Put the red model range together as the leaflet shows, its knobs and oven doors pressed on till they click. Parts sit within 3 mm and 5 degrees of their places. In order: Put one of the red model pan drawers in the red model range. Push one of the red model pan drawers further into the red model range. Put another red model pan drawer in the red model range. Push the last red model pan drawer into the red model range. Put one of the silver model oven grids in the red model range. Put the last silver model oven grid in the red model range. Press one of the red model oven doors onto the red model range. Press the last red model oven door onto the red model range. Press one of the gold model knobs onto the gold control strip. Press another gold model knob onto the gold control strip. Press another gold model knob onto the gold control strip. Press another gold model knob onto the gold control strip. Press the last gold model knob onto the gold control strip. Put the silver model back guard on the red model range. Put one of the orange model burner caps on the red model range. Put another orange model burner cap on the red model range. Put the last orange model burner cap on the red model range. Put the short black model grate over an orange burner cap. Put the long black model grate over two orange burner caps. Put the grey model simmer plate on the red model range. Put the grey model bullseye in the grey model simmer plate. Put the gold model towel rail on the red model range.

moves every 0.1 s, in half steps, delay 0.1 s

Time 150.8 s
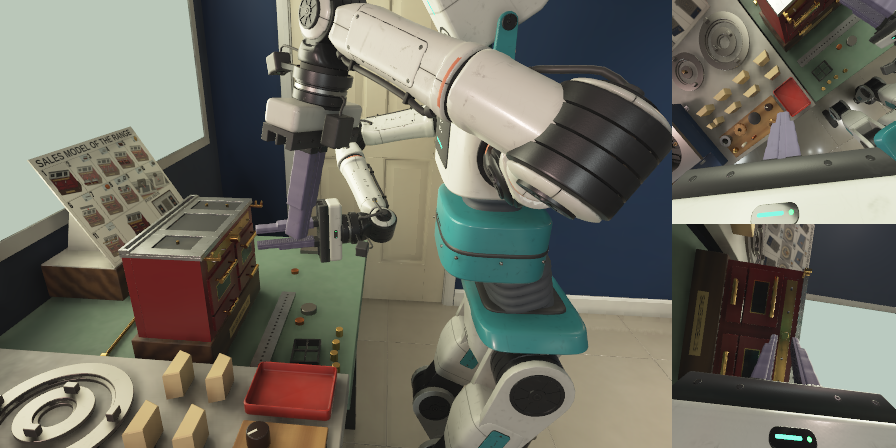C521 R459588462402503481497400500026e509551539 L486554387480598503560510579000e544513331

R562534498490490447500e511482543
R567544495488490441500e511478545
R565550492488492439500e511480539
R563554490490494435500
R561556488492496435500
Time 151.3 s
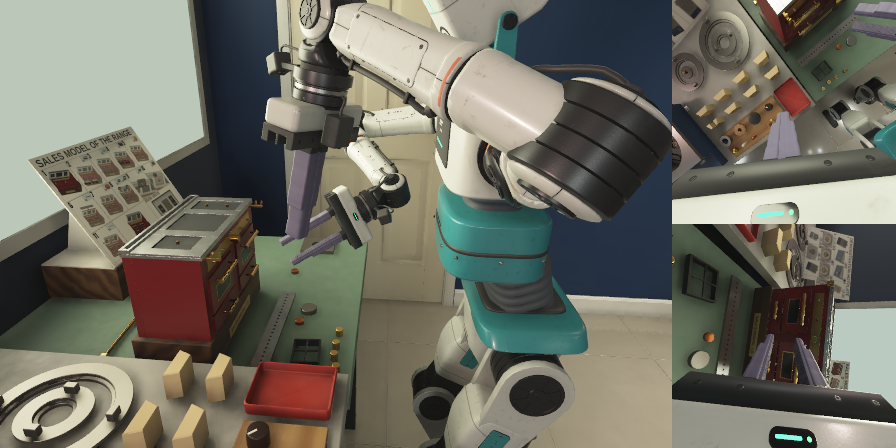C521 R475598461416545471451413508037e512547550 L486554387480598503560510579000e544513331

R559558488494498435500
R555562488497500434500
R551564487499502434500e498492498
R549566485500504436500e493500485
R543564483502504438500
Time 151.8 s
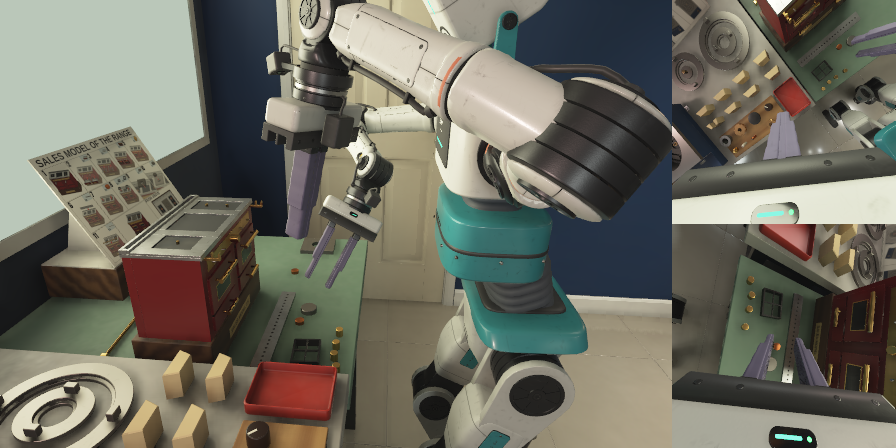C521 R491615457458584467410459511037e513545553 L486554387480598503560510579000e544513331

R535560484502504446500
R521544487502504464500
R511528493502502478500
R504512496
hold
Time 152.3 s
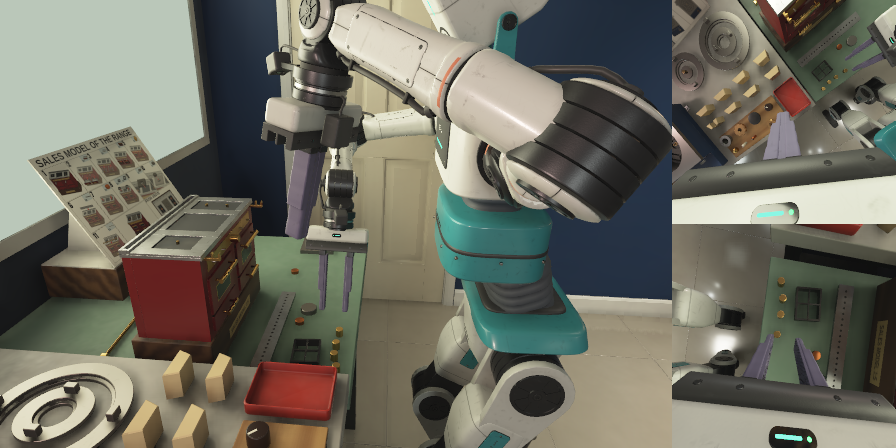C521 R498629454495595470401499514037e511550547 L486554387480598503560510579000e544514331

hold
R504508498
R508516495
R513528489500498500500
R513538487
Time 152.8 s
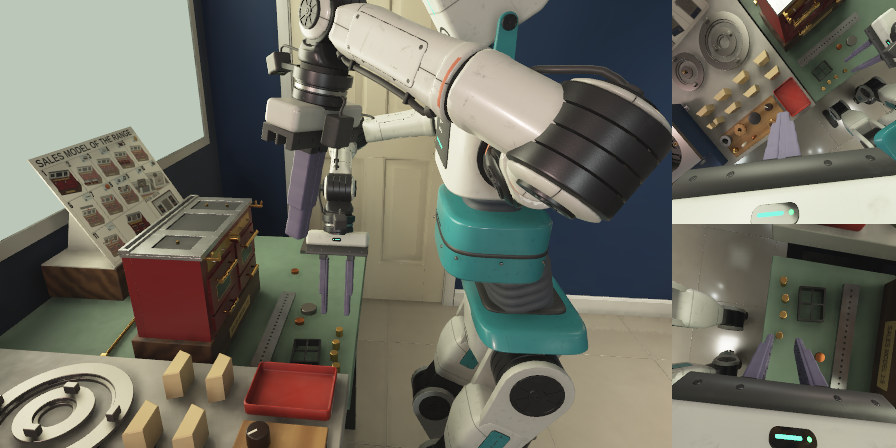C521 R499631453495595469401500514037e511551546 L486554387480598503560510579000e544514331

R507540486
R503536488
R499524492
R500514496
hold
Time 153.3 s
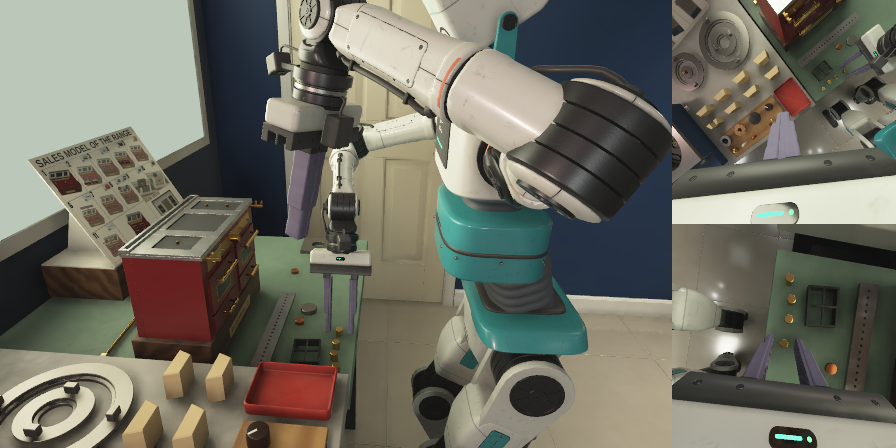C521 R501640449496595469401500513037e512557543 L486554387480598503560510579000e544514331

hold
hold
R498500502500500500462
hold
R500500500
hold
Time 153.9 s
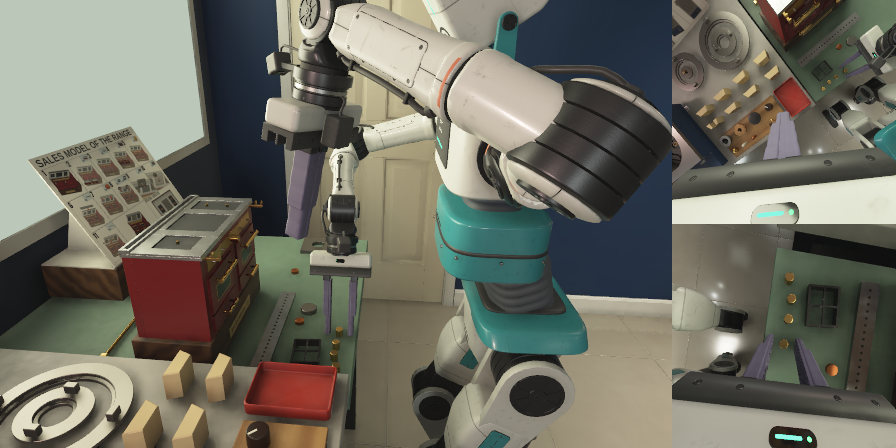C521 R501641450496595469401500513037e512558543 L486554387480598503560510579000e544514331

hold
hold
hold
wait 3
R500490500
R500478500
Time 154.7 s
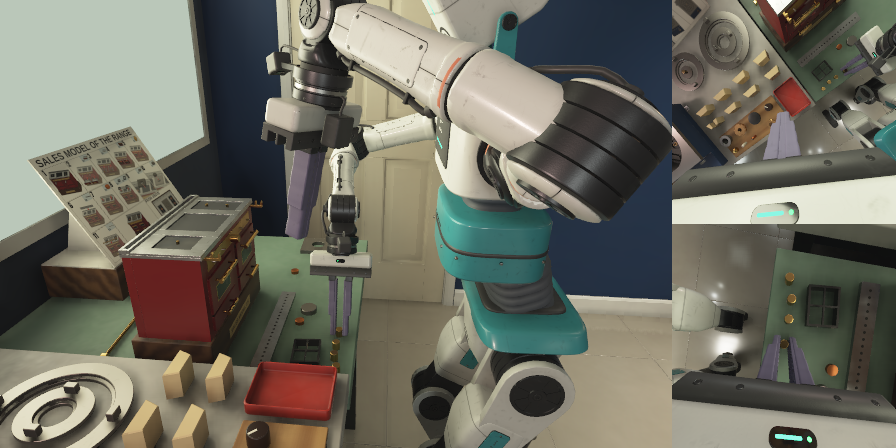C521 R501641449496595469401500513014e512558542 L486554387480598503560510579000e544514331

R498462500e494472502
R496446500502498504500
R485430507502488528500
R473420516502480554500
R462420523506478565500
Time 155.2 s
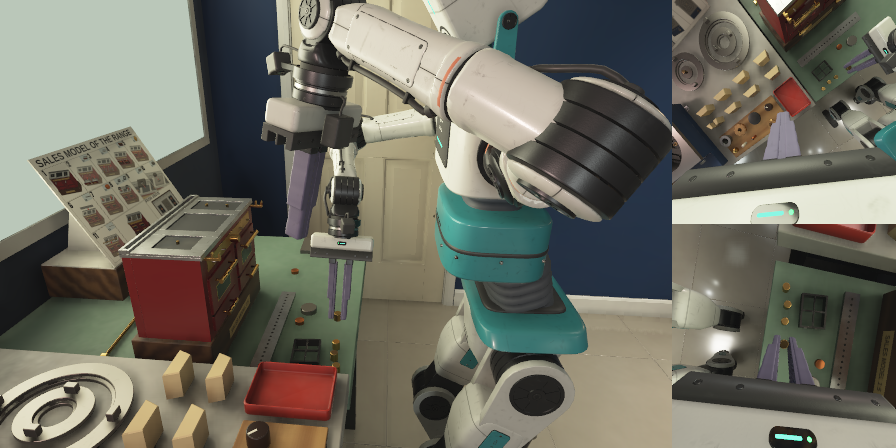C521 R500628450488595470401490509014e510549544 L486555387481598503560510579000e544513331

R456424527510478565500
R450430531514480565500
R446432532518482565500
R444434534522486566500e495464490
R442436534524488566500e495470482
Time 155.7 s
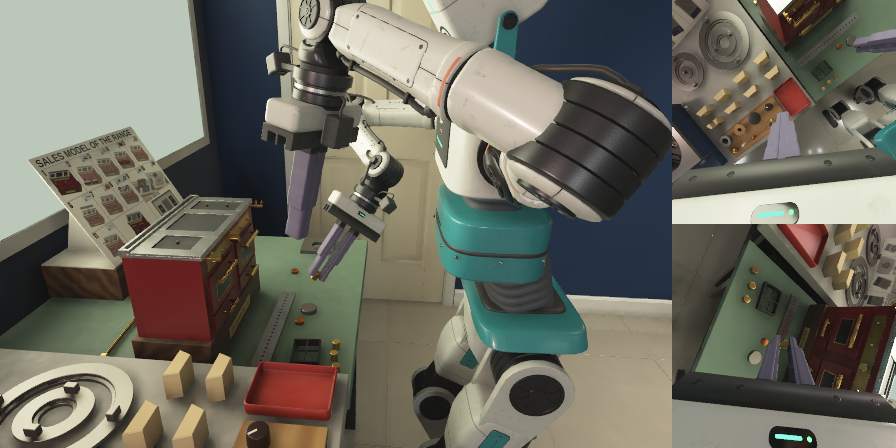C521 R487608458440574471426434486014e510537548 L486554387480598503560510579000e544513331

R440440534528492564500e492476473
R433444536530496564500e490482467
R427448535534500564500e489490457
R426460531532504558500e489500459
R426472521523504540500e494498474
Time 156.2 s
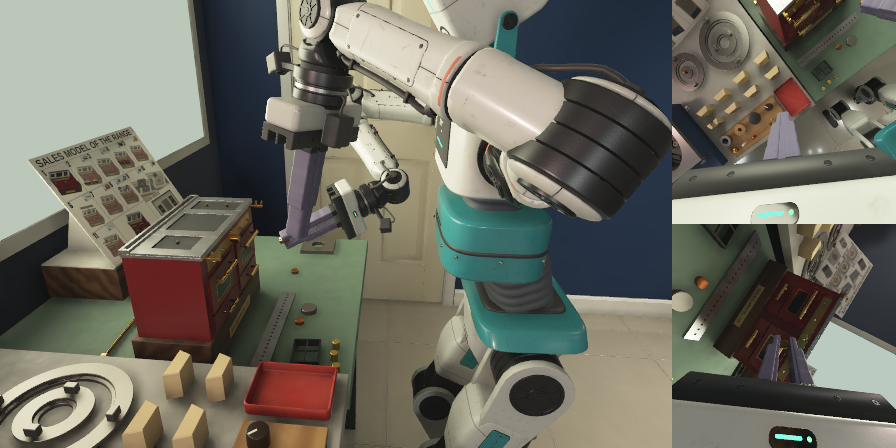C521 R470592468407532480477411460014e508531541 L486554387480598503560510579000e544514331

R435488514513502521500e500504502
R455498509e503510514
R474500504e505514518
R488498501
hold
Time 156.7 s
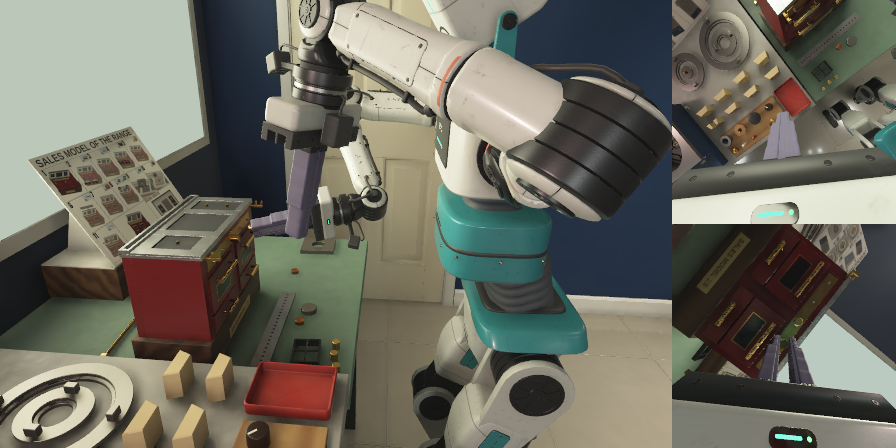C521 R455588471402515485494414450014e508532540 L486554387480598503560510579000e544514331

hold
hold
R496504502
R490504501500502500500
R488502501
